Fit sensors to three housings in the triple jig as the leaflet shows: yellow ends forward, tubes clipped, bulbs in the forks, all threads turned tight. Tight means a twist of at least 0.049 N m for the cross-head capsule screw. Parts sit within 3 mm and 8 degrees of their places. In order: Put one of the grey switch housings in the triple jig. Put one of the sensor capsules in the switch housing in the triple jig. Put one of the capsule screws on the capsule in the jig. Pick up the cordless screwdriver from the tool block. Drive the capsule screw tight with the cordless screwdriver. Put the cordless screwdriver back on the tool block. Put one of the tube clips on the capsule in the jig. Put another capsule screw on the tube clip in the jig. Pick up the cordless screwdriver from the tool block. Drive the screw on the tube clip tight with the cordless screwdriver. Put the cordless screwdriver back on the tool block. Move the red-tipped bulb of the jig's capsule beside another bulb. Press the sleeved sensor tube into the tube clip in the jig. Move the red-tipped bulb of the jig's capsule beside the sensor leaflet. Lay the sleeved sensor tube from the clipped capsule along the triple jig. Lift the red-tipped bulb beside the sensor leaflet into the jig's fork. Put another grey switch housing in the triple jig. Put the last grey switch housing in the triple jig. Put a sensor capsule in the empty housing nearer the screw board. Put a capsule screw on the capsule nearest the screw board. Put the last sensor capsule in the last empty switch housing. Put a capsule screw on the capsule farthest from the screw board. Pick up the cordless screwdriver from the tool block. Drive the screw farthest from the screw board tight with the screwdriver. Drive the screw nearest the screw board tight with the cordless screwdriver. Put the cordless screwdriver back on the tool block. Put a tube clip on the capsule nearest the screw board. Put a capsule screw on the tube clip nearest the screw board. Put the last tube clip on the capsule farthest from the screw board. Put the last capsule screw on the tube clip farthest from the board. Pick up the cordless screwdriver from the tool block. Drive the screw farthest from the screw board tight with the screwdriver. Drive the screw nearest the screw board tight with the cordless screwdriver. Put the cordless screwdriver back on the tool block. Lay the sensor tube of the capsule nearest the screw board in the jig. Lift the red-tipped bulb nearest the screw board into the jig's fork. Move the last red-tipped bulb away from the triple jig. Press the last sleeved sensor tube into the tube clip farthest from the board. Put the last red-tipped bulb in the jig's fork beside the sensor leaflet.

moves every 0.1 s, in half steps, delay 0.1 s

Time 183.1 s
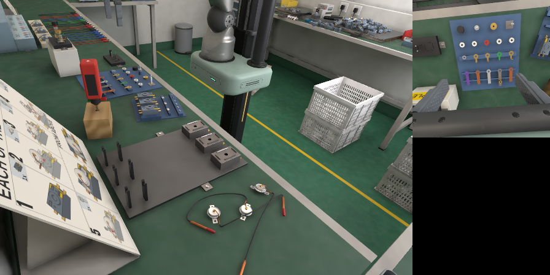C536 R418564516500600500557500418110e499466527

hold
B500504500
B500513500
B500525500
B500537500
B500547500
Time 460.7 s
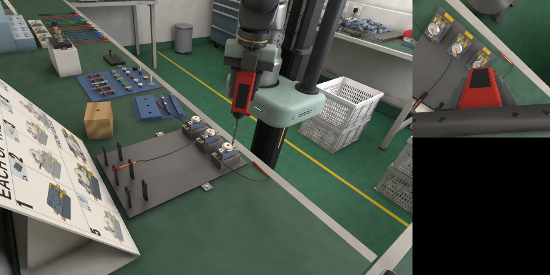C536 R529573394499600500599501484042e546465468

R500512500
R500514500
hold
hold
hold
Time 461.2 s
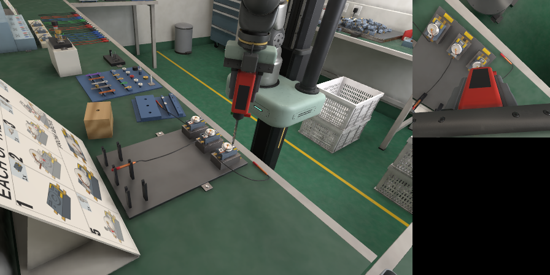C536 R529573394499600500599501485042e545465468

hold
R498514501
hold
R500516500
hold
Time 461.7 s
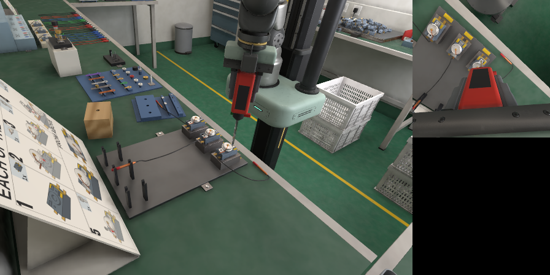C536 R529573394499600500599501485042e545465468

hold
hold
hold
hold
hold
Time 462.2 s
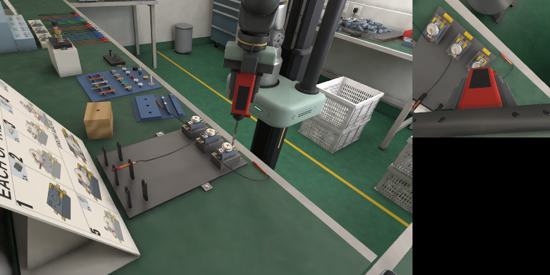C536 R529574394499600500599501485042e545465467

hold
hold
hold
hold
hold
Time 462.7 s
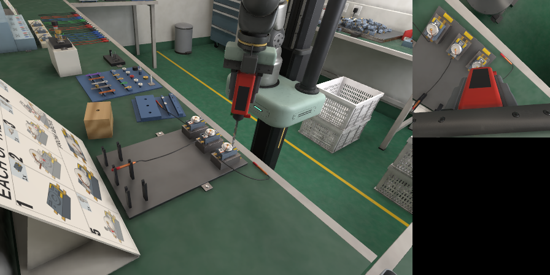C536 R529574394499600500599501485042e545465467

hold
hold
hold
hold
hold
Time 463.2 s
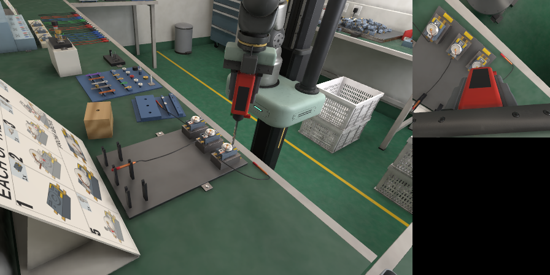C536 R529574394499600500599501485042e544465467

hold
hold
hold
hold
hold
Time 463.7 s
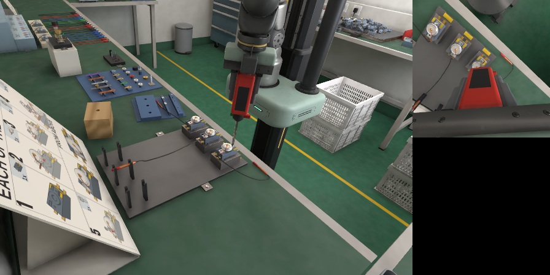C536 R529574394499600500599501485042e544465467

hold
hold
hold
hold
hold
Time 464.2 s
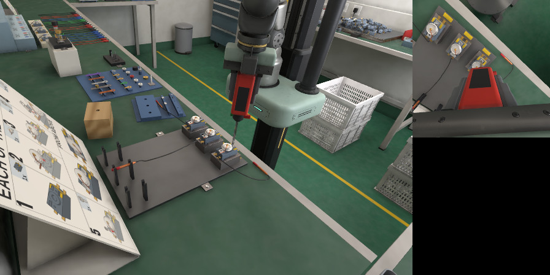C536 R529574394499600500599501485042e544465467

hold
hold
hold
hold
hold
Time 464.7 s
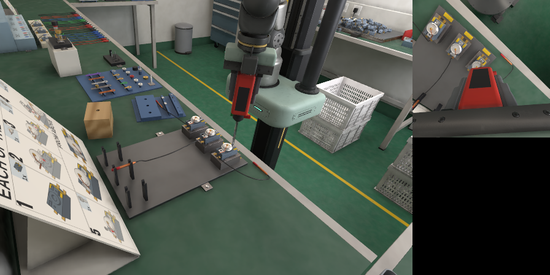C536 R529574394499600500599501487042e544465467

R498504501500496500500
R498498501500484500500
R498496501500474500500
R500496500500470500500
R500494500500468500500
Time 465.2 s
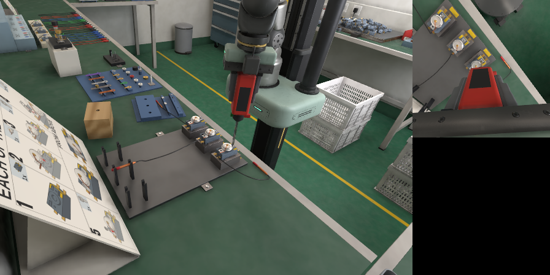C536 R529574394499600500600501503042e544465467

R502494499500466500500
R502492499499474498500
R500490500500486500500
R501484502500494500500
R500478503
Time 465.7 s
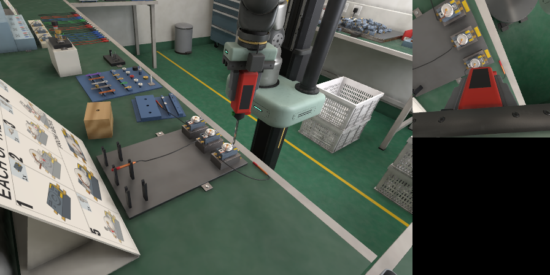C536 R529573394499600500597501525042e545465468

R489478515
R478480529
R461486553
R448492572
R442494580
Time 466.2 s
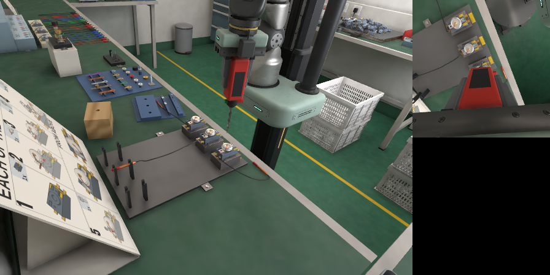C536 R522568403499600500597501526042e552463474

R442494583503500500500
R442496583
R445498577
R461510553
R481520527
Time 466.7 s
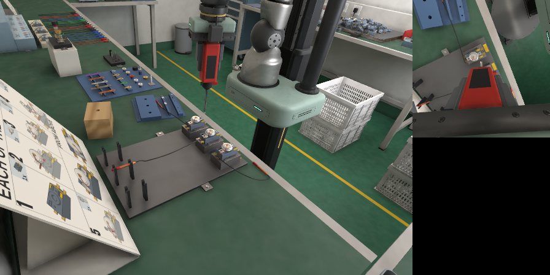C536 R507567424500600500597500526042e561462479

R492516509
hold
hold
hold
R500506500
R502516499
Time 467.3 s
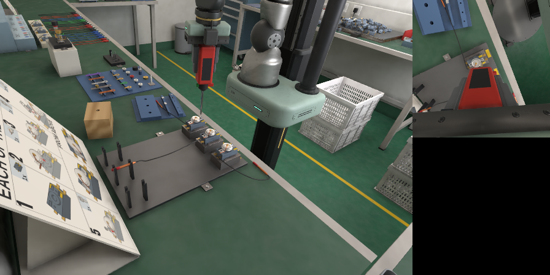C536 R505570426499600501597500526042e559462479

R502518499
R500514500
R500512500500500500500
hold
R500514500
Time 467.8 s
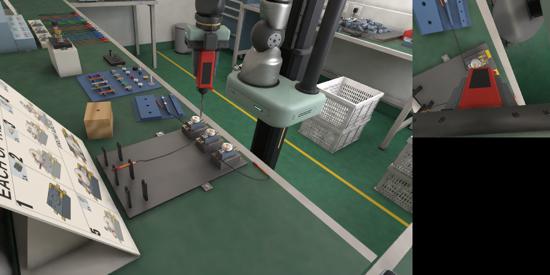C536 R505573426500600501597500526042e557462479

hold
hold
hold
R500514500
hold
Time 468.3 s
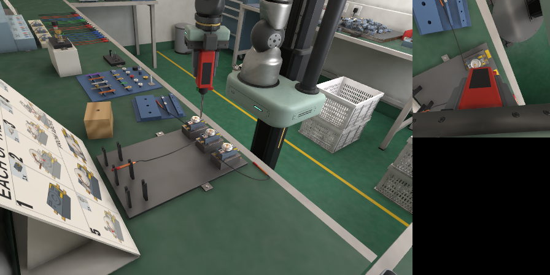C536 R505573426500600501597500526042e556462479

R500514500
hold
R500514500
hold
R500514500
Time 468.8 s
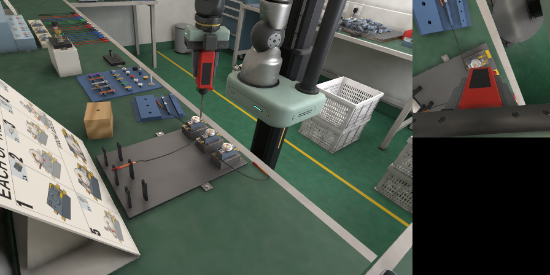C536 R505574426500600501597500526042e556463478

hold
hold
hold
hold
hold
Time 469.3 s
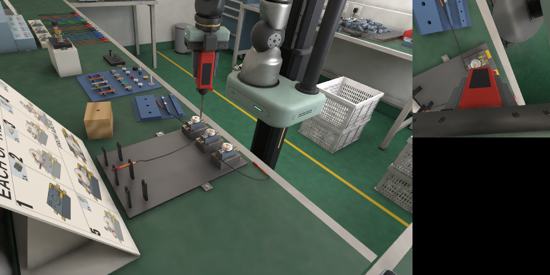C536 R505574426500600501597500526042e556463478

hold
hold
hold
hold
hold
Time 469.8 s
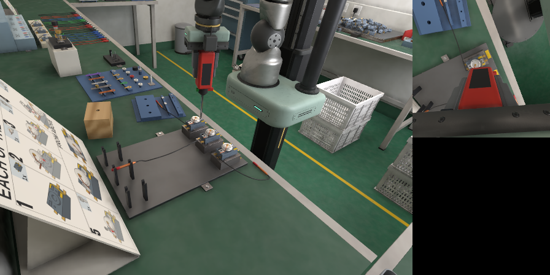C536 R505574426500600501597500526042e556463478

hold
hold
hold
hold
hold
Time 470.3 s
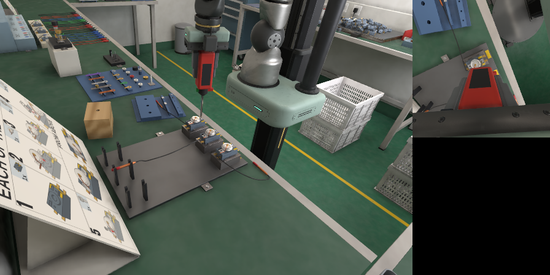C536 R505574426500600501597500526042e556463478

hold
hold
hold
hold
hold
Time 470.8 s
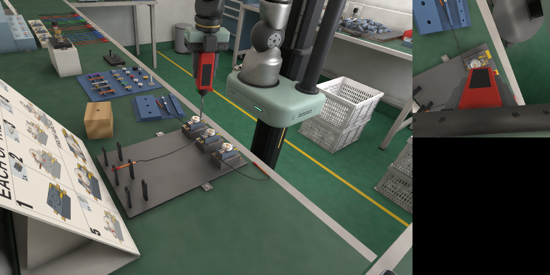C536 R505574426500600501597500526042e556463478

hold
hold
hold
hold
hold
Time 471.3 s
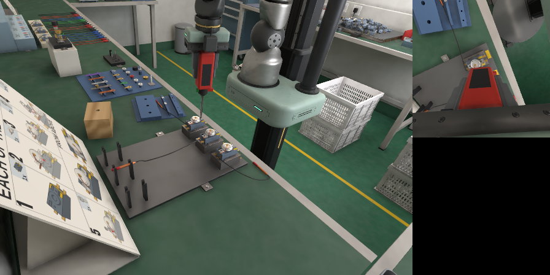C536 R505574426500600501596500527042e556463478

hold
hold
R500504500500496500500
R498498501500484500500
R498496501500474500500
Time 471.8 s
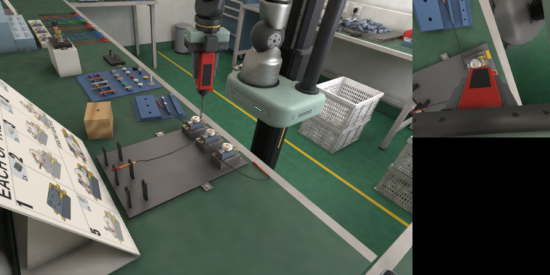C536 R505574426500600501594500533042e556463478

R500496500500470500500
R500494500500468500500
R501492502500468500500
R501492502500476500500
R500490500500486500500
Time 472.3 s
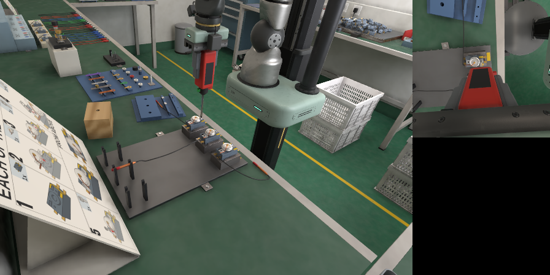C536 R505574426499600501581500559042e557463479

R499484498500492500500
R497478500500498500500
R484472500500502500500
R466470500500506500500
R435480500500510500500
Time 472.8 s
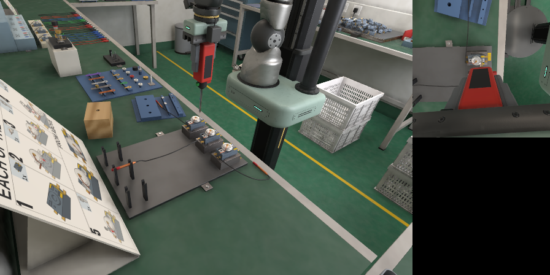C536 R503568426499600501579500562042e559462479

R405490499500514500500
R391496497500516500500
R389496499500518500500e410516495
R391494500498518501500e411522499
R391494500498516501500
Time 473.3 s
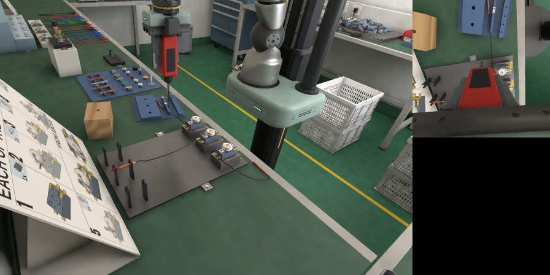C536 R476566425500600501587499550042e540465477

R394494498500516500500
R391496497501516502500
R389496499500516503500
R391494497498516501500
R392494499500516500500
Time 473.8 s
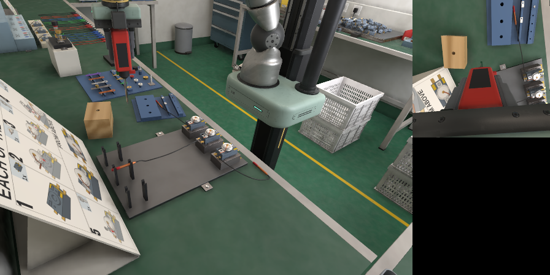C536 R445565425500600501593500536042e516474474

R399498498500516500500
R431510498500512503500
R462520498500506503500
R486514499
hold
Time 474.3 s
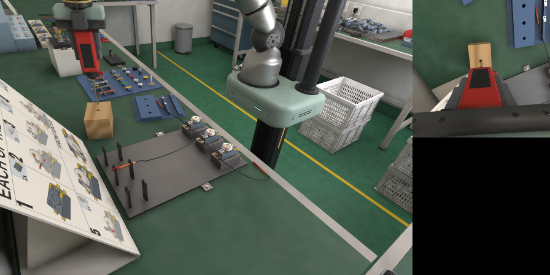C536 R426567424500600502597500525042e500485470

hold
hold
R499506496
R499516493
R501522494
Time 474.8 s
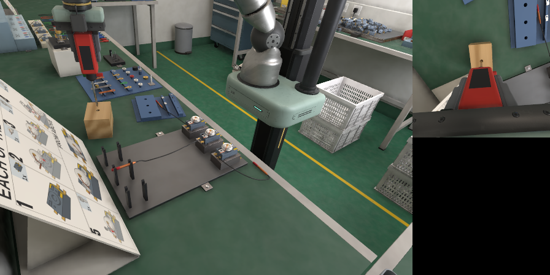C536 R426568424500600501597500526042e500486470

R502522499
R500528500
R500538500
R500544500
R500546500
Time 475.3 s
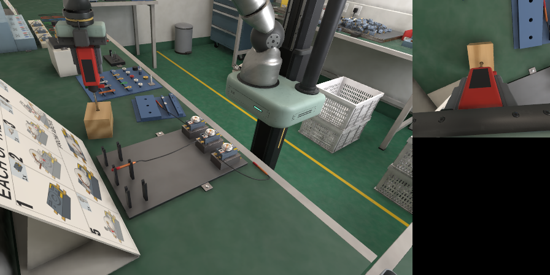C536 R426576423500600501597500525042e497488469

R500542500
R500534500
R500518500
hold
hold
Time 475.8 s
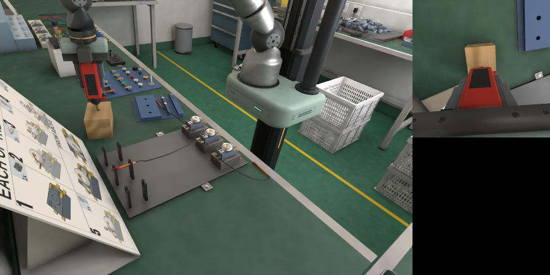C536 R425587423500600501597500526042e494491468

R500500500500500500520
hold
R500498500
hold
R500496500
R501476502
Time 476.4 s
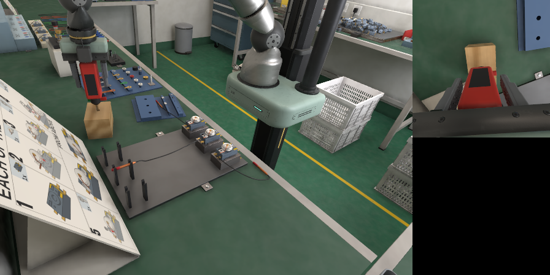C536 R425587423500600501597500526062e494491468

R501454502
R500432500
R499418498
R500410500
R503412503500502500500
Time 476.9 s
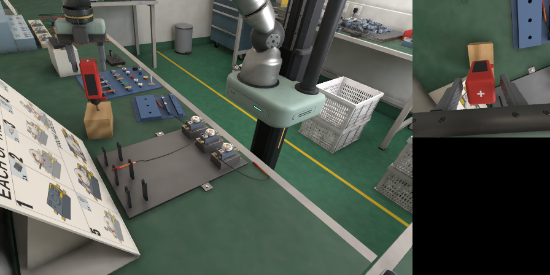C536 R425572423500600501597500526062e498487469

R506428513500510500500
R513454528500520500500
R519496541499528498500
R521532547499534498500
R524550548500536500500
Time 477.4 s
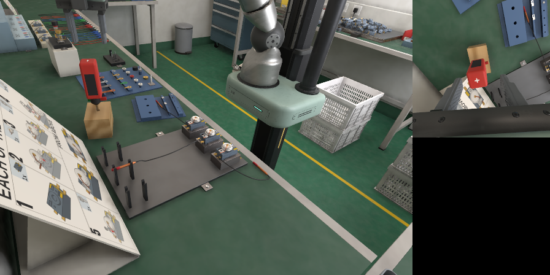C536 R428557429500600501599500512062e505481472

R527550545500536500460
R530548542500536500460
R532548538500534500462
R538548533500536500500
R541548531500536500500
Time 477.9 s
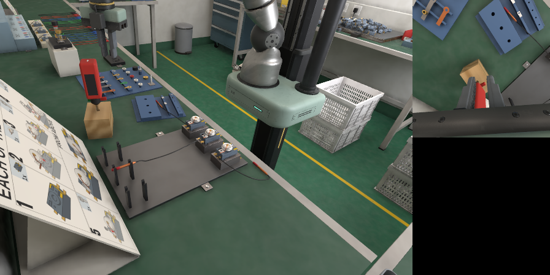C536 R436571441500600501597500478015e511476476

R543548527500534500500
R543548524500536500500
R545548522500536500500
R545548522500534500500
R546548524500536500500
